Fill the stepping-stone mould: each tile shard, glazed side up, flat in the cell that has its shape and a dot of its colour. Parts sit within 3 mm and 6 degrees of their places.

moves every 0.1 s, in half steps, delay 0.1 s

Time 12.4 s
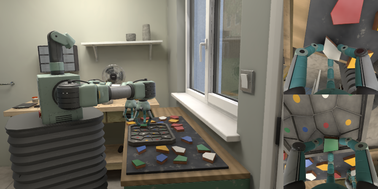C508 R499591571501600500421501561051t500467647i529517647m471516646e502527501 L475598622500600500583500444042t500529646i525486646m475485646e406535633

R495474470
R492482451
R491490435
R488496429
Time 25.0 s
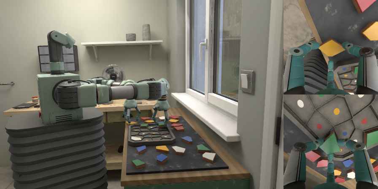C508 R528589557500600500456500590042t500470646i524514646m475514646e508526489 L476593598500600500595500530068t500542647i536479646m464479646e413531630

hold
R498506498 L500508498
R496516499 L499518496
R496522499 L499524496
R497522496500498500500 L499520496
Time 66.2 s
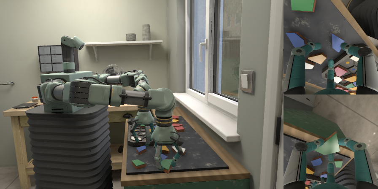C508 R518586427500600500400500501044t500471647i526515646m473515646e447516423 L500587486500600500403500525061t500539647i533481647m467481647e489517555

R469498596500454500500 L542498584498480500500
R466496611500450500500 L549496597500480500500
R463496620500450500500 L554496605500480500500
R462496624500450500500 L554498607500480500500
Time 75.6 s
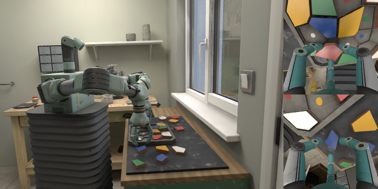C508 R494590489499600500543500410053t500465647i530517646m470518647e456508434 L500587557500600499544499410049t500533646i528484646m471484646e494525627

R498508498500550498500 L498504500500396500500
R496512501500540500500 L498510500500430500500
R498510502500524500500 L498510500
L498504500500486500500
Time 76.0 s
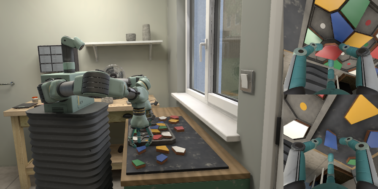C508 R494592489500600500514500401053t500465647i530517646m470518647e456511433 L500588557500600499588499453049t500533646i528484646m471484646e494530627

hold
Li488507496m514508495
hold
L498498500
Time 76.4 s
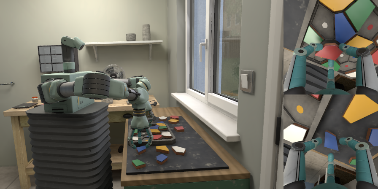C508 R494593489500600500509500400053t500465647i530517646m470518647e456512433 L500589557500600500591500459049t500533646i528484646m471484646e494531627

hold
hold
L498500502
hold
R498498502
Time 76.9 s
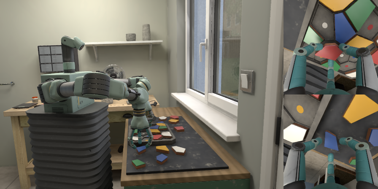C508 R494593489500600500510500400053t500465647i530517646m470518647e456512433 L500589557500600500591500459049t500533646i528484646m472484646e494531627

hold
hold
hold
R498508500 L498502500
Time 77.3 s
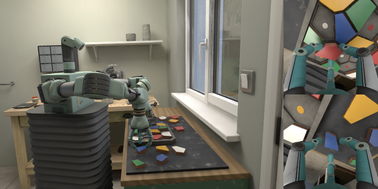C508 R494593489500600500510500400053t500465647i530517646m470518647e456512433 L500589557500600500591500459049t500533646i528484646m472484646e494531628

R496518501 L500506502500502500500
R496522499 L500510502
R498520500 L498510502
R498512500
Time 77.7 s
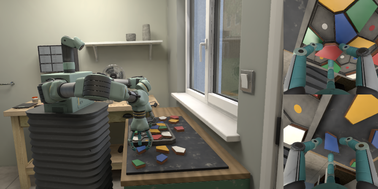C508 R494596489500600500510500400053t500465647i530517646m470518647e457514433 L501591558500600500591500458049t500533646i528484646m472484646e494532628

hold
hold
hold
R498498500t500505500i497498500m503498500 Lt500492497i491505497m511507496
Rt500506500i496498500m504497500 L498496500t500497499i497502499m504502499
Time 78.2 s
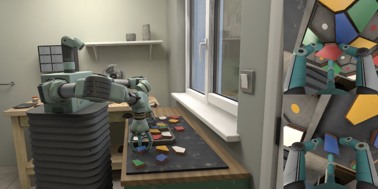C508 R494597489500600500510500400053t500465647i530517646m470518647e457515434 L500591558500600500591500458049t500533646i528484646m472484646e494533628

R498500500t500506500i496498500 Lt500501500i501500500m499500500
Rt500506500i496498500m504498500 Lt500502500i502499500m498499500
Rt500506500i496498500m504498500 Lt500502500i502499500m498499500
Rt500503500i496498500m504498500 L498496500
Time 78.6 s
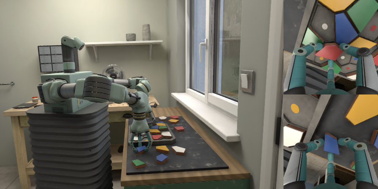C508 R494598489500600500510500400043t500472647i526515646m474515647e457515434 L500591558500600500591500458053t500535646i530484646m470483647e494533628

Rt500500499i501500500m501499500 Li501499500m498499500
Rt500505498i495496498m505497498 Li501499500
Rt500510497i489493496m510494496 Lt500501500i501499500m499499500
R498496500t500511496i487492495m512493495 L498496500
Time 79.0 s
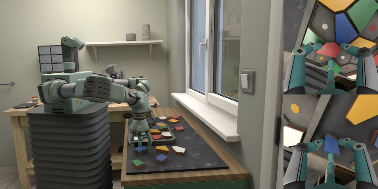C508 R494598489500600500510500400040t500474647i525515647m476514647e457515434 L500591558500600500591500458056t500536646i531483646m468482647e494532628

R498490500t500508497i490493496m509495497 L498488500i501499500
R500478500t500508497 L500480502
R503462504500504500500 L506478509500498500500
R508448509500512500500 L514480522
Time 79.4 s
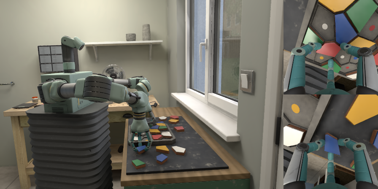C508 R494597489500600500510500400038t500475647i524515646m477513646e457514434 L500590558500600499591500458058t500537646i532482646m468482647e494532628

R522442521500524500500 L527486540500496500500
R538446532500534500500t500509497i489492495m510495496 L540492558500494500500
R557462547498542500500t500510496i487491494m511494495 L551496573500494500500
R570480557498544500500t500511496i486490494m513493495 L559498583500494500500
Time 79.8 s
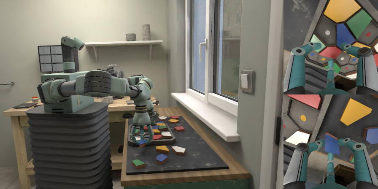C508 R497588491500600500498500400038t500475647i524515646m477513646e458510436 L505588563500600500592500460058t500537646i532482646m468482647e492529633

R580492566500544500500 L561498587500494500500
R583496569500544498500 L563498587
R582498567500544498500m512494495 L559502583502494500500
R578498564500544498500 L556506580
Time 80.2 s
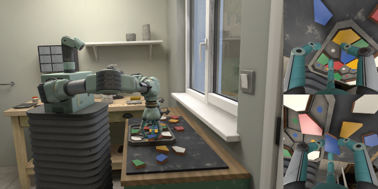C508 R511586502499600500473500404037t500475647i525514646m477513646e467511449 L515588577500600499593500463058t500537646i532482646m468482647e488528642

R568498556500544498500 L550514571502494498500
R557502547502544498500 L542518558500494498500
R542508534502540498500 L529522542
R528512522500532498500 L519522527500496500500
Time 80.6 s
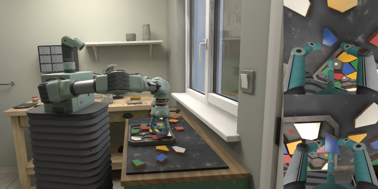C508 R523587512500600499449499414037t500475647i525514646m478513646e473513464 L525590590500600500594500466058t500537646i532482646m468482647e485528648

R514510510500520500500 L508514513
R503506504500510500500
R498500498
hold
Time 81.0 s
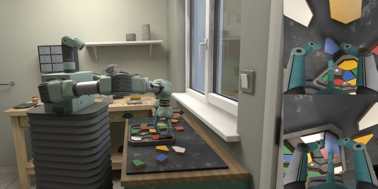C508 R528589515499600500437499422037t500475647i525514646m478513646e475516469 L528593593500600500595500468058t500537646i532482646m468482647e484529649

hold
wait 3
R497496496 L497496496
L497494496
hold
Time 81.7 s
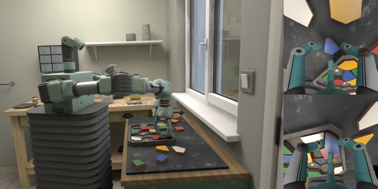C508 R527589515500600500437500423037t500475647i525514646m478513646e475516469 L528593593500600500595500468058t500537646i532482646m468482647e484529649

hold
hold
R496502499500502498500 L498508498t500497500i497501500m503501500
R496508499 L498518498i496502500m504502499
R494512499 L496524499i498501500m502501500
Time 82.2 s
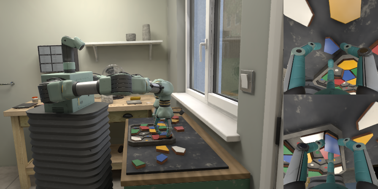C508 R527589514500600500436500423037t500475647i525514646m478513646e475516469 L528593593500600500595500468057t500537646i532482646m468482647e484529648

R496510499500502500500 L496522501t500497500i497502500m504503499
R498506498 L498514500t500499500i500500501m500500501
R498502498
L498500498t500501500m499499500
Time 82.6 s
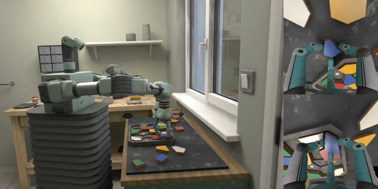C508 R527591514500600500436500424037t500475647i525514646m478513646e475517468 L528597593500600500595500468049t500533646i529484646m472484646e484532648

hold
hold
Rt500506498i493495497m506497498 Lt500496500i495503499m504502500
R496496499t500501500i499500500m501500500 L498498498
Rt500498500i501501500m499501500 Lt500496500i495503499m504502500
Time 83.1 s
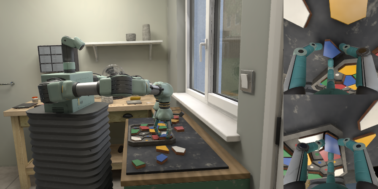C508 R527591514500600500436500424037t500475647i525515646m477513646e475517469 L528598593500600500595500468050t500533646i529483647m472483646e484532648

Rt500497500i502501500m498501500 Lt500496500i496502500m504503500
R498496498t500496500i503501500m497502500 Lt500496500i496502500m504503500
Rt500497500i503501500m497502500 Lt500499500i499500500m501501500
Rt500496500i501500500m497501500 Lt500496499i495503498m506503498
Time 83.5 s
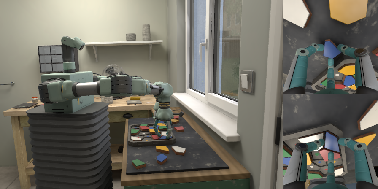C508 R527591514500600500436500424043t500472647i527516647m475515646e475517468 L528598593500600500595500468041t500529647i524486647m475486647e484532648

Lt500492497i490506495m511506495
R498492498 L498494498t500489496i486508494m514508494
R495484497 L498486498
R492478491500498500500 L495470495i488507495m512508495
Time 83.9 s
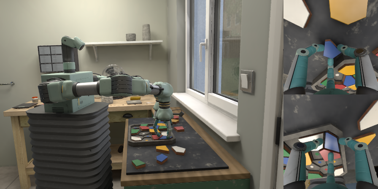C508 R527591514500600500436500424048t500468647i528516647m473516646e475517469 L528598593500600500595500468038t500528646i523487646m477486646e484532648

R487478480500496500500 L492452489
R475482462500494500500 L488442476
R463490437502492500500 L483440456
R452496417502492500500 L475450433
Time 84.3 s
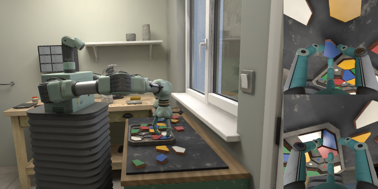C508 R526588512500600499437500422048t500468647i528516647m473516646e474515465 L527592592500600500595500468038t500528646i523487646m477486646e484529648

R445498402500492500500 L467468410502498500500
R440498394500492500500 L458484395
R437496393500492500500 L455494386500498500500
R437496393500492500500 L454498384
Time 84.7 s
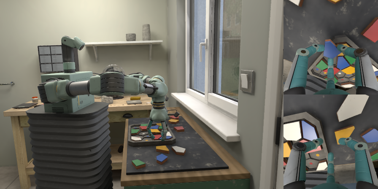C508 R517588497501600500441500419048t500468647i528516647m473516646e467513449 L522586579500600500595500468038t500528646i523487646m477486646e489526641

R437498393500490502500 L454498382e537522409
R437498391500490502500 L454498382e535518405
R437498391500490502500 L454498380500498500500e532520397
R440500394500492500500 L454498384e527514396
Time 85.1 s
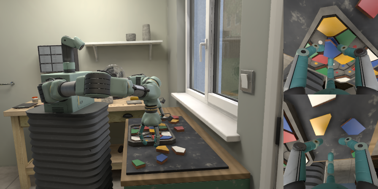C508 R507587479500600500445500416048t500468647i528516647m473516646e456511433 L515586559500600500595500469038t500528646i523487646m477486646e495529626

R442504398498492500500 L457496388e522512399
R446510408498492500500 L461498397498498498500e516506404
R452518421500492500500 L465500413e510510417
R461522438500492500500 L472506432
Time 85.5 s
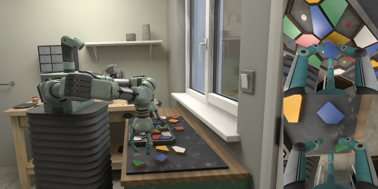C508 R497588461500600500449500414048t500468647i528516647m473516646e443511420 L507586540500600500595500470038t500528646i523487646m477486646e499530609

R472522456500494500500 L480512453
R482518475498494500500 L487514472
Li489508496m511509495
hold
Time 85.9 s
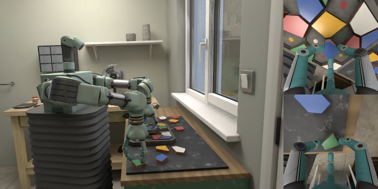C508 R492592452500600500453500412048t500468647i528516647m473516646e435513414 L503588530500600500595500470038t500528646i523487646m477486646e499532600

R498498502500500500500
hold
hold
hold
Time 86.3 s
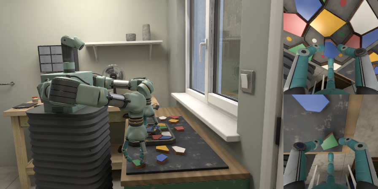C508 R491593452500600500454500411048t500468647i528516647m473516646e435514414 L503589529500600500595499470038t500528646i523487646m476487646e499533600

hold
R499496504 L499498504
R501496506 L499498506
hold
hold
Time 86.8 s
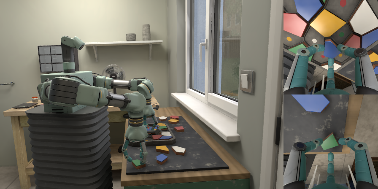C508 R492593452500600500454500411048t500468647i528516647m473516646e435514414 L503589529500600500595499470038t500528646i523487646m476487646e499533600

hold
R498506502 L497508505
R498516502 L495520505
R498522502 L497526505
R498520502 L496524503
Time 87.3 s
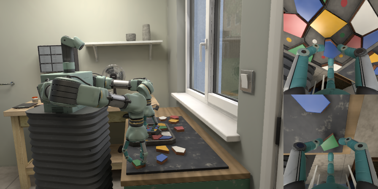C508 R492594452500600500454500411048t500468647i528516647m473516646e435514415 L503590530500600500595499470038t500528646i523487646m476487646e499534600

R496512503 L498514502
hold
L498500502502500500500
hold
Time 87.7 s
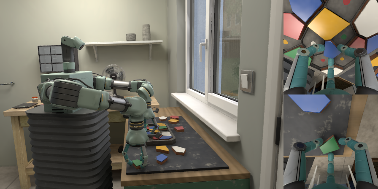C508 R492597452500600500454500411048t500468647i528516647m473516646e436516415 L503594530500600500595499470038t500528646i523487646m476487646e499536600

hold
hold
R498498502t500506500i495497500m504498500 L498496502t500494498i495504498m506504498
R498500502 Lt500501500i500500501m501500500
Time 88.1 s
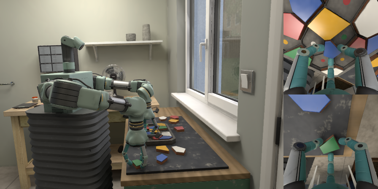C508 R492597452500600500454500411048t500468647i528516647m473516646e436516415 L503594530500600501595500470038t500528646i523487646m476487646e499536600

Rm504498500 Lt500502500i501499500m499499500
Rt500506500i495497500m504498500 L498496502t500503500i502499500m498499500
Rt500501500i499500500m500499500 Li502499499m498499500
Rt500505498i494497498m505497498
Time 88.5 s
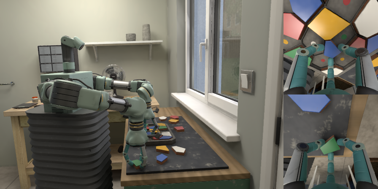C508 R492598452500600500454500411038t500474647i524514647m476514647e436516415 L503594530500600501595500470043t500531647i524486647m475485646e499536600

Rt500508496i489493495m510493495 Li502499500
Rt500512495i486491493m514492494 Li502499500m499499500
R498492502t500511496 L498492502t500507500i508495500m492496500
R499484504 L498484502t500509500i509495500m491495500
R499470506500504500500i488493495 L503472506
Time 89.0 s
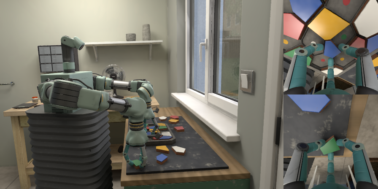C508 R492598452500600500454500411035t500475646i522513646m477514646e436516415 L503593530500600501595500470049t500533647i528484646m472484647e499535600

R502452510500508500500 L512464512
R504442524500518500500 L528464522498502500500i502499500
R509442541500532500500 L548476535
R515454564500542500500 L564488544500504500500
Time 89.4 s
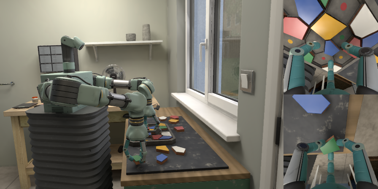C508 R492592453500600500450500413035t500475646i522513646m477514646e436513415 L505589531500600500595500470065t500541647i535480646m465480647e499532601

R522472584500548500500 L578496554
R527486599500550500500 L585496557500504500500
R528494607500550500500 L587496558
R529498611500550500500 L587496558
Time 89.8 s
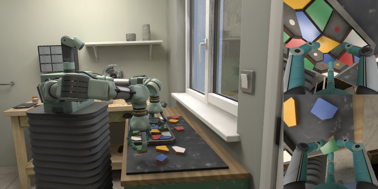C508 R496586466500600500429500429035t500475646i522513646m477514646e443511421 L517587539500600500595500468065t500541647i535480646m465480647e499529607

R529496611500550500500 L585498557500504500500
R527498611500550500500 L587498558
R529496611500550500500 L586496557500504498500
R527498611500550500500 L585498557
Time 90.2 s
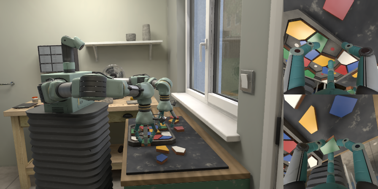C508 R501586484500600500412500453035t500475646i522513646m477514646e456513432 L533588548499600500594501466065t500541647i535480646m465480647e499527610

R529498611500550500500 L582502553500504498500
R529498611500550498500 L573510551
R529498611502550498500 L564518542
R526496609502550498500 L548522535500502498500
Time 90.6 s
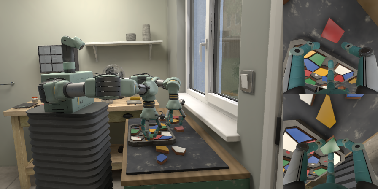C508 R507586502500600500402500480035t500475646i522513646m477514646e466515447 L547588557500600500594500465065t500541647i535480646m465480647e499526609

R526496605502550500500 L533524525
R524496595500550500500 L519518515
R520498584500550500500m512491495 L507508507502502500500
R515498564500548500500
